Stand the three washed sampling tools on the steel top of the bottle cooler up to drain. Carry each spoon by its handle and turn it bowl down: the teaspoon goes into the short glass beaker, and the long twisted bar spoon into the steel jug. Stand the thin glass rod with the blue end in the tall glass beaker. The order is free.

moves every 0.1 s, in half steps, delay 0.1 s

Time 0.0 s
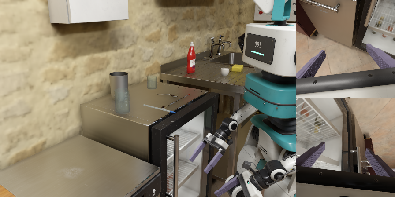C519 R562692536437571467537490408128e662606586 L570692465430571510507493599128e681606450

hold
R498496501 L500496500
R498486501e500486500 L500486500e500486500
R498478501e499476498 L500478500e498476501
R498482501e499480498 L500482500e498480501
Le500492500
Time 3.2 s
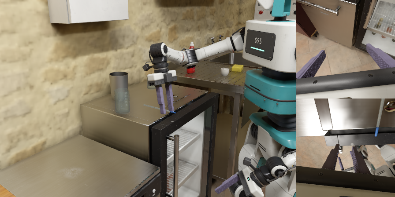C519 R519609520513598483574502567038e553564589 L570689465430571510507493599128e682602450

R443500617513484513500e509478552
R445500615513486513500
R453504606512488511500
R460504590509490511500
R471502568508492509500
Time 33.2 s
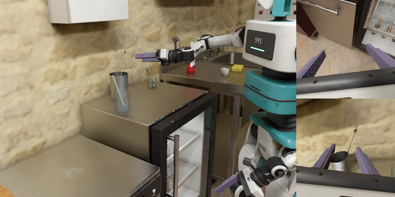C519 R488565600410511542543539581064e584552637 L570689465430571510507493599128e682602450

hold
hold
hold
hold
hold
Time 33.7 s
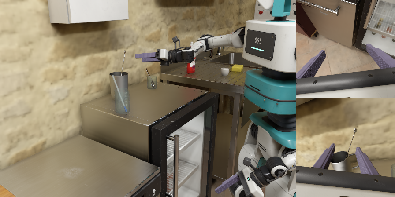C519 R488565600410511543543539581064e584552637 L570689465430571510507493599128e682602450

hold
hold
hold
hold
hold
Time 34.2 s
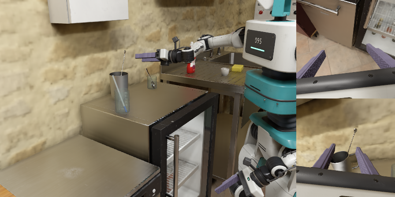C519 R488565600410511543543539581064e584552637 L570689465430571510507493599128e682602450

done
